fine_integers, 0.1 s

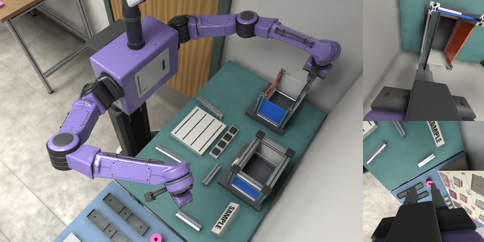R 531 -328 297, 0 0 -100, 95 -32 0, 38. L 642 456 289, 0 24 -97, -100 -2 0, 3. Base. Camera 712 -550 1239, -33 42 -84, 78 63 1
53072,-32846,29713,25511,18327,84,3758,64239,45554,28940,-21125,20732,2549,314,0,0,0

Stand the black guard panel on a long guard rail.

53053,-32849,29724,25512,18326,90,3758,64257,45571,28363,-21123,20734,2550,0,0,-3,2
